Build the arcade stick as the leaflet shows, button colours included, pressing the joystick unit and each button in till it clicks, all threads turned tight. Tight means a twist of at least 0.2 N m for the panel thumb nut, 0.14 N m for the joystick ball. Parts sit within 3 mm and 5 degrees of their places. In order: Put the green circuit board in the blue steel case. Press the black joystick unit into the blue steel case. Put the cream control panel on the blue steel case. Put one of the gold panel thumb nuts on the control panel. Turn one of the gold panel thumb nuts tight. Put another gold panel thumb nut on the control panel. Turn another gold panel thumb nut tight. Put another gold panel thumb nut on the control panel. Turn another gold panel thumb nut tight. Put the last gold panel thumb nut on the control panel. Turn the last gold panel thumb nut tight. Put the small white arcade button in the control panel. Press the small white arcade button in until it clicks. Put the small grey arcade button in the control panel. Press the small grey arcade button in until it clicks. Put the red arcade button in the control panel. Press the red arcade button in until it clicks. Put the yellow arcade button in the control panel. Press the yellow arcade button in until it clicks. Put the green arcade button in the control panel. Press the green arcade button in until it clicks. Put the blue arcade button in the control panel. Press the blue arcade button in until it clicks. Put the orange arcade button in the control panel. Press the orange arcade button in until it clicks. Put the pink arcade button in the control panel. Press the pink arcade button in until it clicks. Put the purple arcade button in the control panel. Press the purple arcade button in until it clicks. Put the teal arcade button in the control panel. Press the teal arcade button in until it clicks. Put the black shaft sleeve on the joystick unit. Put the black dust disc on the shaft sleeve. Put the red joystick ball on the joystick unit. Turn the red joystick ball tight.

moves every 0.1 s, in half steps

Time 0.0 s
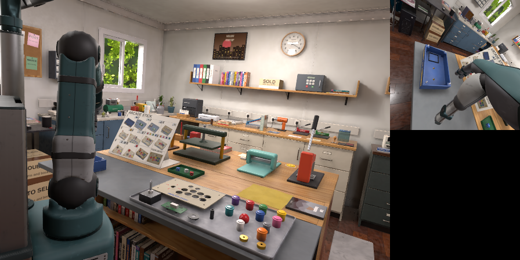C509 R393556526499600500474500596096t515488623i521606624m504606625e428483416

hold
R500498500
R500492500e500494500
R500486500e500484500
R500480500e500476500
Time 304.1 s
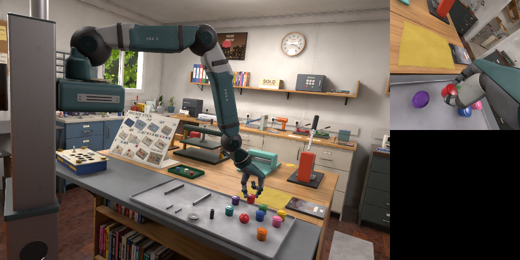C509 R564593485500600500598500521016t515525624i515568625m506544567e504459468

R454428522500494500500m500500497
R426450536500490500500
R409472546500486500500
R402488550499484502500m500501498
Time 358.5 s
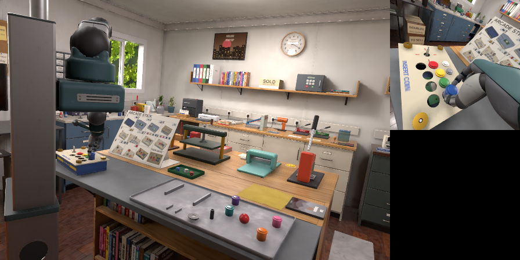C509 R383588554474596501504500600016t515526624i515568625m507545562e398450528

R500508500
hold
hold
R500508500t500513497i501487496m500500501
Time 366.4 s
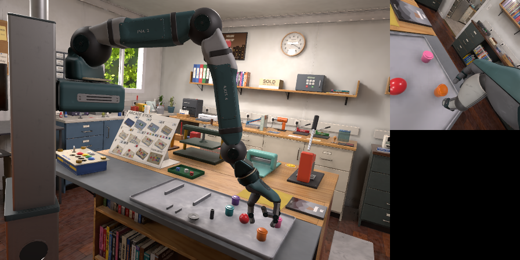C509 R562595432499600500599501484028t515517624i515577626m506543574e504458437

R499508498
hold
hold
R505510510500498500500
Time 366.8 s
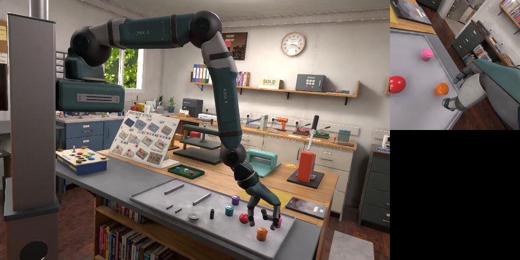C509 R562596431500600500599500484028t515517624i515577626m506543574e505460437

R511520518t500505500i500494500
R508528515500498500500
R504526507i500494500
R501518502t500504500i500494500
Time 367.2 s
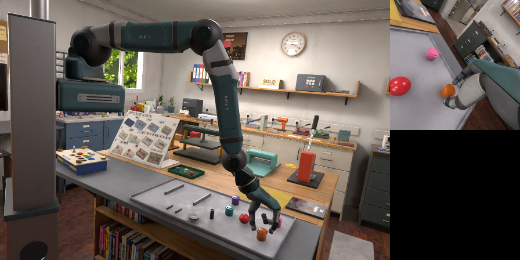C509 R563601434499600500599501486021t515521624i515572626m507543574e506465438

Rt500504500i500494500
Rt500504500i500493500
Rt500501500i500497499
Rt500505499i501494498m500500499
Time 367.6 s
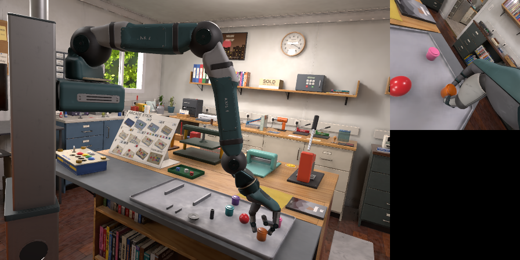C509 R563602434500600500599500486017t515523625i515568626m507543574e506466438

Rt501509498i502491497m500500497
Rt501511497i502490497
Rt501512498i501490498m500500497
Rm500500497
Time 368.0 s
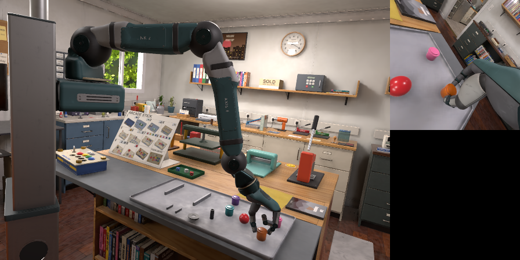C509 R563602434500600500599500486016t515524624i516566625m507543571e506466438

Rt501511498m500500497
R500496500m500500497
R500478500
R498458501500500500500i502489497m500500497
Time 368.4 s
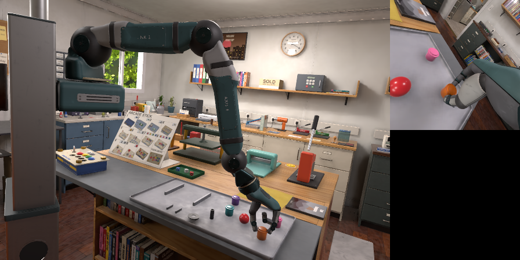C509 R563600434500600500599500486016t515524624i515567626m507544568e506464438

R494434505
R485420514500498500500m500500497
R461428534500494500500
R438450553499490502500
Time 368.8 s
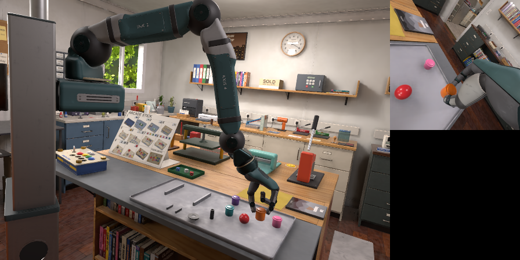C509 R559585438500600500599500488016t515524624i516567625m507544565e502449441

R426474566499488502500m500501498
R418490571500486500500
R416498573500484500500
R417498573499484502500
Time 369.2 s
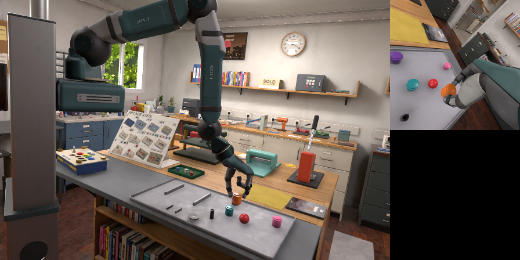C509 R542581451501600500600499498017t515524624i516567625m507545563e500441449

R417498575501482502500
R417498575500480500500
R417498575500478500500
R417498575501478502500
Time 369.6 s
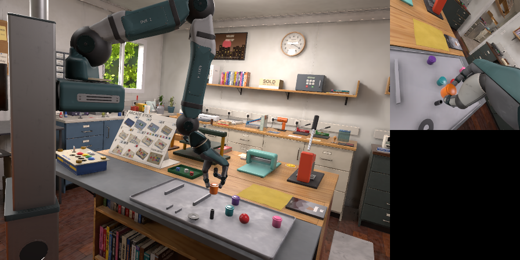C509 R526580465500600499599500511017t515524624i516567625m507545563e499440460

R417498575501476502500
R417498575500474500500
R415498575500472500500
R414498577502470501500
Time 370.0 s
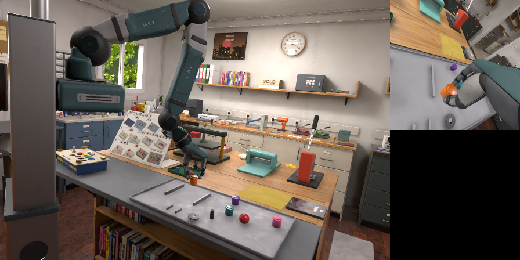C509 R508580480500600499596500530017t515524624i516567625m507545563e496440474

R414498577502468501500
R415498575502466501500
R414498577502464501500
R414498577502462501500
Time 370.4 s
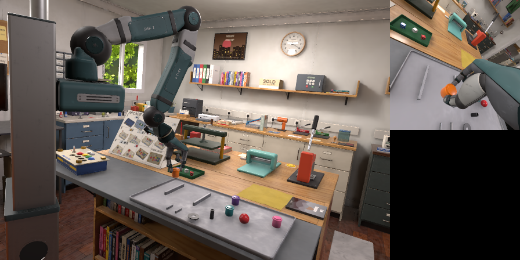C509 R490579495500600500586500552017t515524624i516567625m507545563e488442493

R417498575499462502500
R417498573501462502500
R418498571502462501500
R418498571502462501500
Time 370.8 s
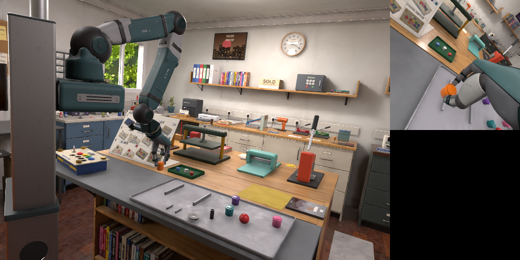C509 R471579512501600500565500576017t515524624i516567625m507545563e473442509

R416498573501462502500
R413498574501462502500
R413496574502464501500
R413496574502464501500
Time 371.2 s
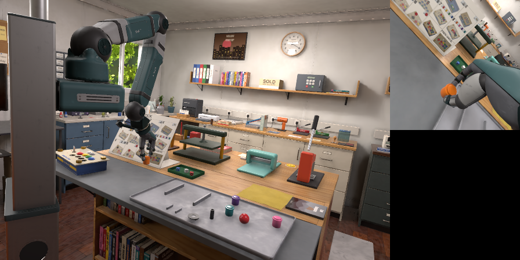C509 R453578526500600500542500591017t515524624i516567625m507545563e455441521

R413496574499466502500
R413496574499468502500
R409496573502468501500
R408496571502470501500
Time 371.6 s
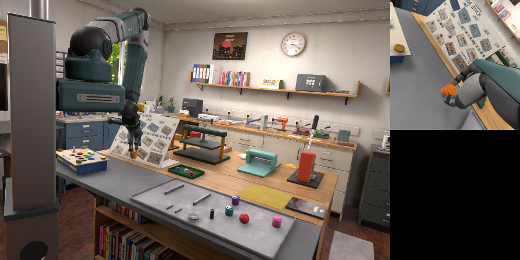C509 R435577542500600500518500598017t515524624i516567625m507545563e436437525

R405496566500470500500
R401496560499472502500t502511498
R398496553501474502500
R396496546502474501500
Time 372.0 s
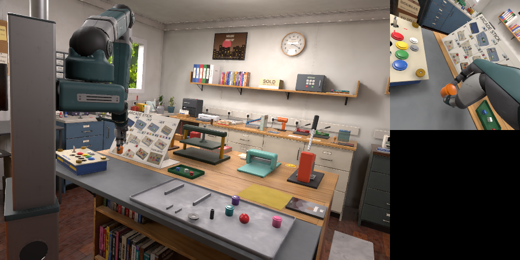C509 R418577553500600500499500600017t516524625i516567625m507545563e420436526

R393496537500474500500
R389494529500474500500
R389494523502474501500
R389496517502476501500
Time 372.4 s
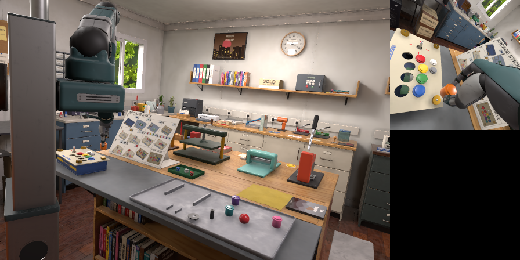C509 R392576561500600500477500597017t516524625i516566625m507545563e405436524

R386496510499476502500
R388496506499476502500
R392498505500478500500
R398504505502480501500
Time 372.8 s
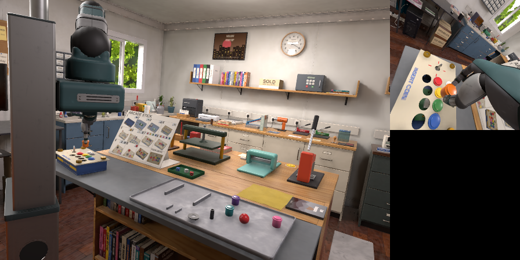C509 R369576563501600500460500592017t516524625i516566625m507545563e392437520

R418516503501484502500
R439528501499490502500
R465538500499494502500
R484540499
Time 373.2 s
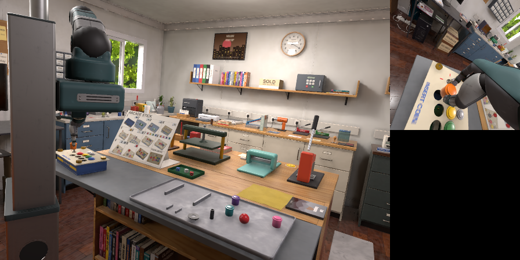C509 R356581564500600500452500588017t516524625i516566625m507545563e384444520

R494526498
hold
hold
hold
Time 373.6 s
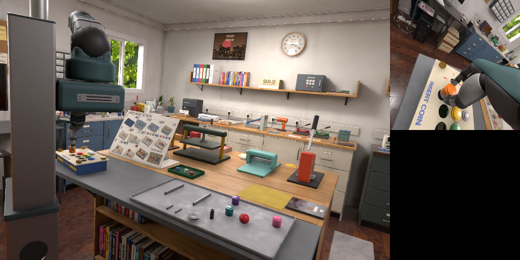C509 R355585564500600500452500588017t516524625i516566625m507545563e383447520

R502504501
R504510501
R502514501
R500514500
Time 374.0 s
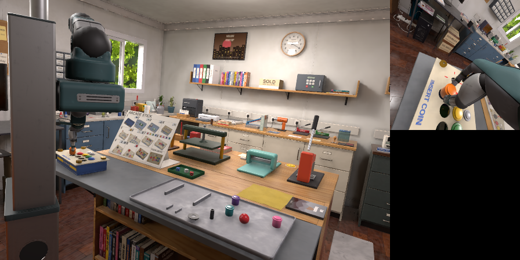C509 R355587564500600500452500588017t516524625i516566625m507545563e383449521

R501514498
R502514499
hold
R500502500500500500500
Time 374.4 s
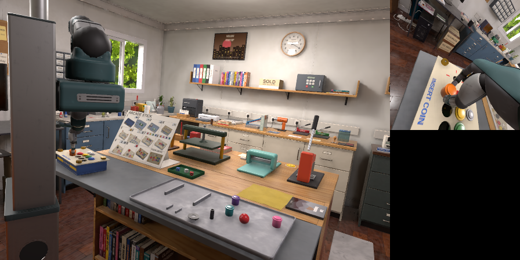C509 R355589564500600500452500588017t516524625i516567625m507545563e383451522

hold
hold
R500508500t501515496i501487496m500500501
R500514500t502527491i503475491m500500502
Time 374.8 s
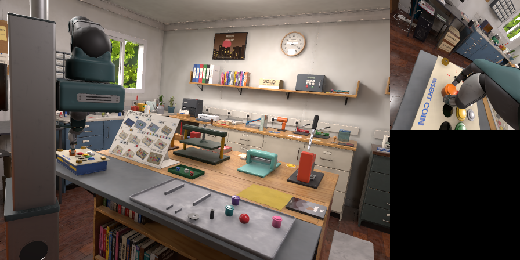C509 R355590564500600500452500588016t516524624i515566625m507545563e383452522

R500516500t504539483i506464483m500500501
R500514500t502530489i505472489
Rt501510498i502490498
R501502498t500497500i500501500m500500499
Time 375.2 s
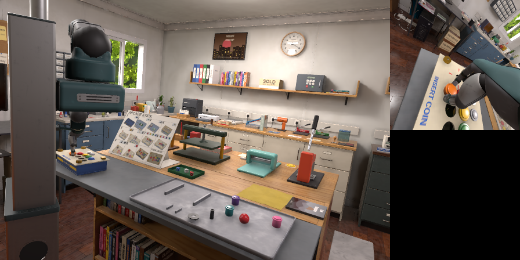C509 R355593564500600500452500588016t516525624i515567626m507545564e382454523

Rt500496500i500503500
Rt500495500i500504500
hold
Rt500498500i500503500m500500501
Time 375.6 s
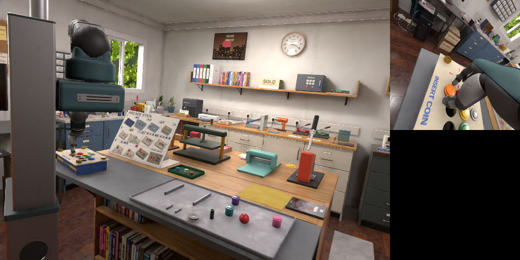C509 R355593564500600500452500588022t516520624i515571626m507545563e382454523

Rt499500500m500499506
hold
Rm500500506
Rm499500506
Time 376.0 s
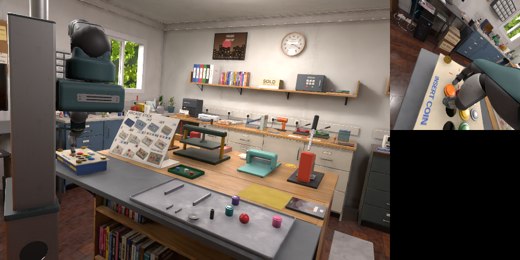C509 R355593564500600500452500588023t516520624i515573625m507544570e382454523

R502498501
R502494501i500499500m500500504
R500490500t500509499i501491499m500500501
R500486500t500505500i500495500m500500501
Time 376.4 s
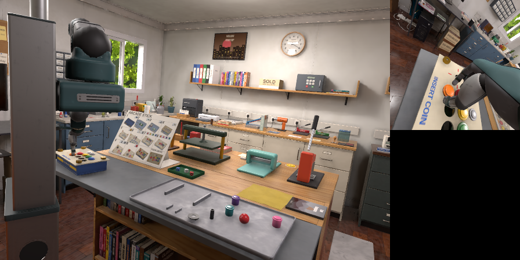C509 R355591564500600500452500588017t515524624i516569625m506543574e382453522

R500486500t500506500i500494500
R500490500t500512497i501488497m500500499
Rt500502500i500496500m500501500
Rt500502501i500497501
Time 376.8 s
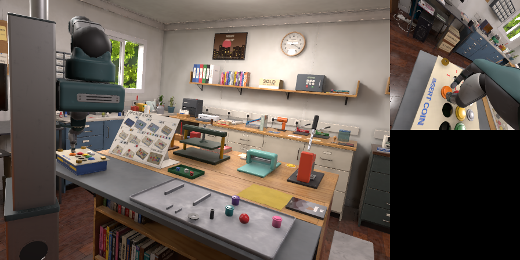C509 R355590564500600500452500588006t515531623i516561625m506544574e383451522

R501502498m500500501
R501504498t500502501
R500512500t501512497i502487496m500500499
R500518500t500502500i500500499m499500500
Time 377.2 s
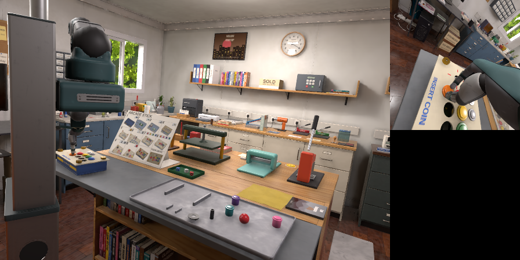C509 R355591564500600500452500588000t516535624i516557625m506544574e383453522

R500520500i499503500m500500501
R501522498t499497501i499505501m500500501
Rt499497501i499505502
R502522499t500496501i499506502
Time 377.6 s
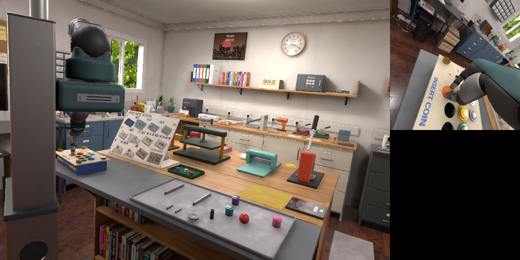C509 R355592564499600501452499588001t515535624i516558624m506544575e382454522

Ri499507502
Rt499495501
R502518499i498509502
R502498499t499494501i498510502
R507474498t499487501i498517502
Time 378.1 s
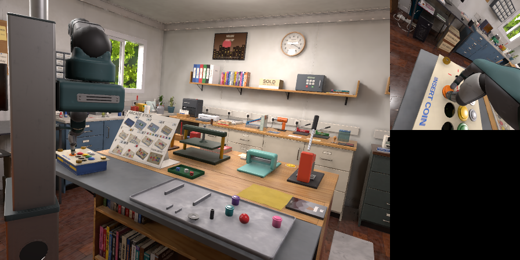C509 R355592564500600501452499588002t515534624i516558625m506544575e382453522

R524448497500504500500t500480500i499524500
R551436490500508500500t500487500i500512499
R579458488500514500500t501494500i501504499
R600486488500520500500i501497500
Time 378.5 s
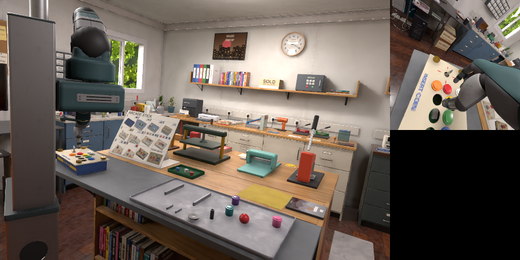C509 R363581563500600501456499590030t515516625i515580626m506544575e389442521

R610500489500522500500
R612502488498524499500
R613504484498526499500
R613504484500526500500
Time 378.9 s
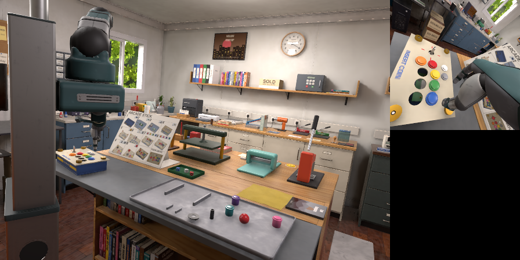C509 R385581560499600500472500596029t515517625i515577626m506544575e402441525

R614504482501526498500
R613504478501526498500
R613504471501528498500
R610504466500528500500
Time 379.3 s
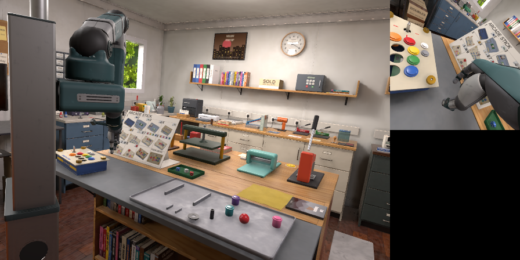C509 R409582556500600501492499600029t515517625i515577626m506544575e417441528

R608504461498528499500
R607504457498530499500
R606504452501530498500
R605504450501532498500
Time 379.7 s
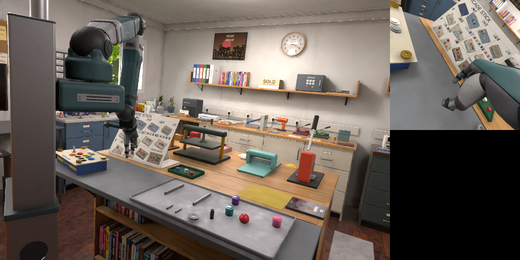C509 R434583546500600500517500599029t515517625i515577626m506544575e435443528

R602504445500532500500
R601502441500534500500
R600502438499534498500
R600504438499534498500
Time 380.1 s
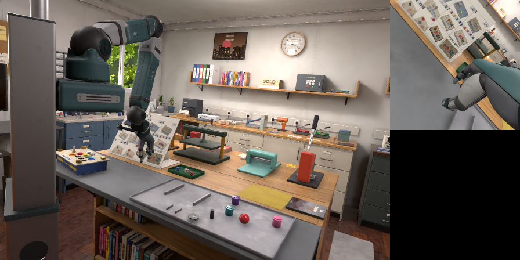C509 R454583534500600500541500591029t515517625i515577626m506544575e454444523

R598504438498536499500
R598504438500536500500
R598502438501536498500
R598502438499534498500
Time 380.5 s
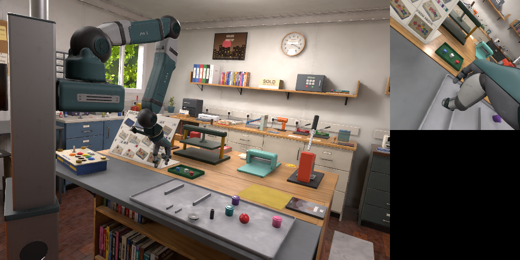C509 R472584523499600500561500579029t515517625i515577626m506544575e472445512

R599502436498534499500
R601504436500534500500
R599504436501534498500
R599502436499532498500
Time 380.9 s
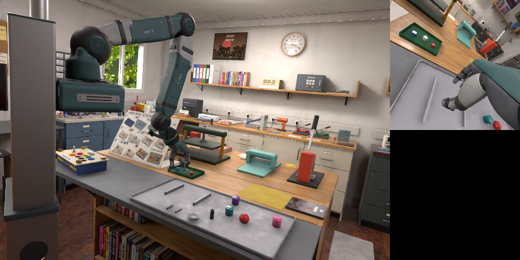C509 R495585509500600500581500559029t515517625i515577626m506544575e486445497

R597502435498530499500
R597502435498528499500
R597502435498526499500
R597502435501526498500
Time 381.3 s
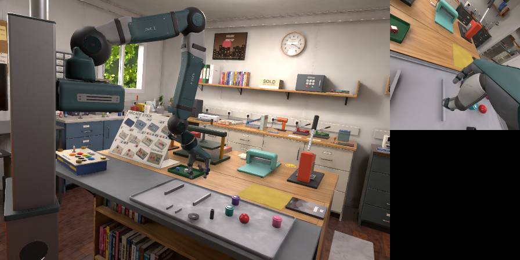C509 R515585496499600500591501540029t515517625i515577626m506544575e494444482

R597502435501524498500
R595502434498522499500
R594502436498520499500
R594502436500520500500
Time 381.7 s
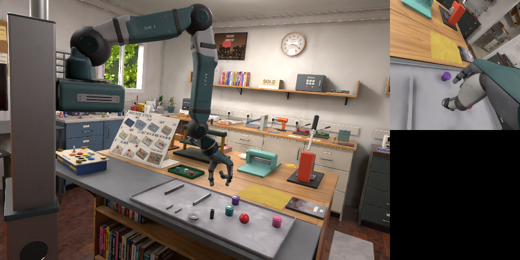C509 R536586483500600500597500524029t515517625i515577626m506544575e499446470

R595502434500518500500
R593502434499516498500
R592502436499516498500
R592502436500514500500
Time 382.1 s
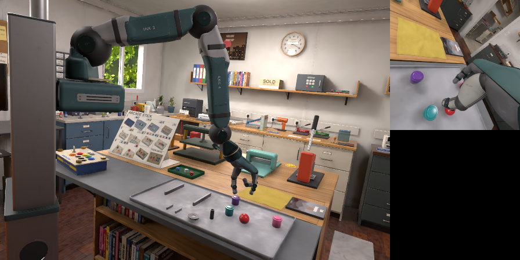C509 R556587470500600500599500512029t515517625i515577626m506544575e503450460

R592502436500514500500
R590504437501512498500
R579514446501510498500
R563524458501508498500
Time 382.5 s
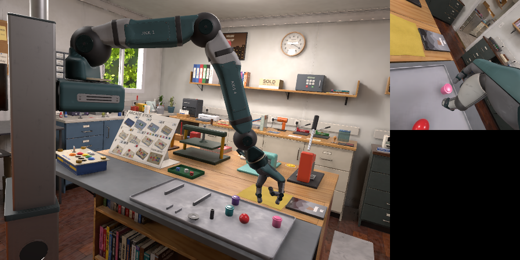C509 R575588457499600500600501502029t515517625i515577626m506544575e505458452

R540536472
R519540485
R507526492
R501510496501500498500
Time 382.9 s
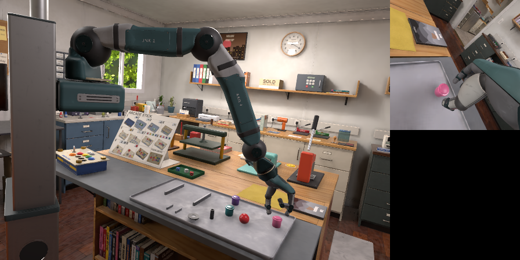C509 R581595453499600500600501500029t515517625i515577626m506544575e507467450

hold
R498500499500500500500
hold
R499502502
R505510510500498500500
